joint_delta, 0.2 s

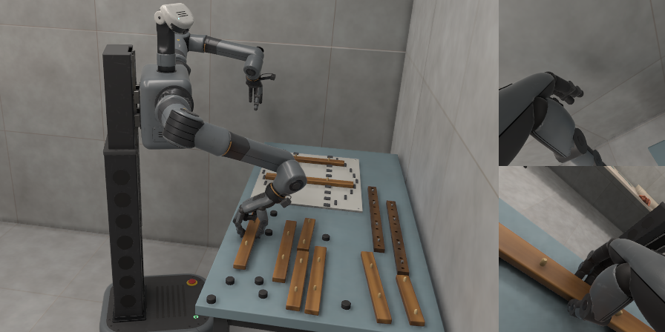R joints -15 99 -8 114 114 -98 -144, 284 -465 24, -4 1 -100, -94 33 4, 30, tips 17 24 123, 26 70 125, 6 70 124, -13 40 64. L joints 74 108 -76 114 -111 88 -80, 462 448 167, 0 0 -100, -26 -97 0, 96, tips 17 13 122, 29 -106 123, 6 -107 125, -18 -107 121. Torso joints 594. Base. Camera 20 -1840 814, 17 91 -38, 99 -16 4

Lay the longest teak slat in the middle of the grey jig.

R497522537498571514565485t502519495i499490498m500490497r500500498 L500500500499500500500500 B500500500
